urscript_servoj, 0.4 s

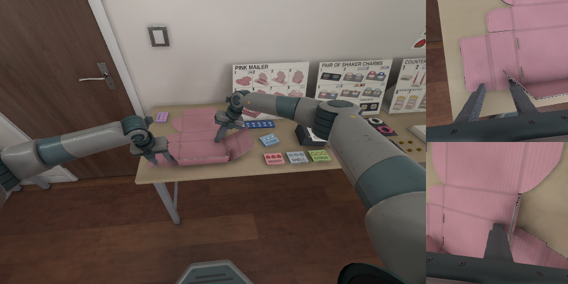R joints 75 24 -94 66 -80 61 -144, 718 -79 15, 0 38 -92, 1 -92 -38, 0. L joints 66 42 -83 110 61 -77 70, 593 179 34, 21 -11 -97, 1 -99 11, 56. Torso joints 734. Base. Head -5 48. Camera 129 -6 658, 67 -6 -74, -9 -100 0
servoj([1.3103, 0.4114, -1.6387, 1.1491, -1.3984, 1.0604, -2.5062]) # right
rq_move(255) # right
servoj([1.1493, 0.7367, -1.4548, 1.9233, 1.0606, -1.3397, 1.2228]) # left
rq_move(144) # left
set_torso([0.734])
set_base([0.000, 0.000, 0.0000])
set_head([-0.0887, 0.8386])

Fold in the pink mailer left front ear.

servoj([1.2940, 0.3992, -1.6464, 1.1279, -1.4076, 1.0489, -2.5149]) # right
rq_move(252) # right
servoj([1.1843, 0.5980, -1.4615, 1.8186, 1.0675, -1.3658, 1.2510]) # left
set_base([0.000, 0.000, -0.0001])
